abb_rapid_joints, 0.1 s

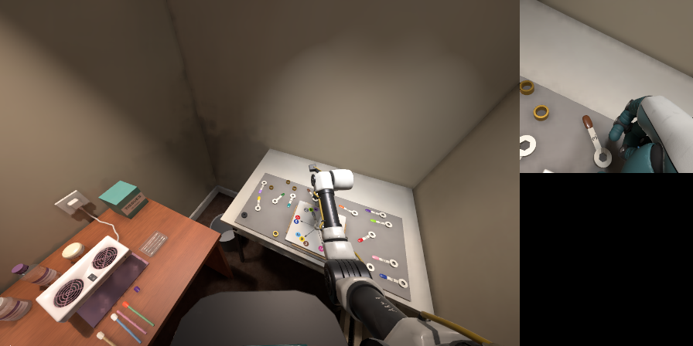R joints 26 7 78 4 -72 32, 578 -275 864, -1 29 -96, 88 -46 -14, 21, tips 16 21 107, 17 72 108, 6 44 74, -10 40 66, -21 39 60. Torso joints 411. Base. Camera 77 -5 1516, 70 -1 -72, -2 -100 0
MoveAbsJ [25.7,6.9,78.3,4.4,-71.9,32.2], vmax, fine, tool0;
g_MoveTo 21.4;
Set_thumb [16.4,21.3,106.6];
Set_index [16.8,71.9,107.6];
Set_middle [6.4,43.6,74.1];
Set_ring [-10.1,40.2,65.7];
Set_little [-21.2,38.7,59.8];
Set_torso [411.4];
Set_base [0.0,0.0,0.0];

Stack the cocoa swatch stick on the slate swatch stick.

MoveAbsJ [26.4,3.7,74.9,-6.1,-69.2,43.6], vmax, fine, tool0;
Set_thumb [16.6,21.4,106.8];
Set_index [16.5,72.2,107.5];
Set_middle [6.4,43.7,73.4];
Set_ring [-10.2,40.1,65.6];
Set_little [-21.1,38.9,59.3];
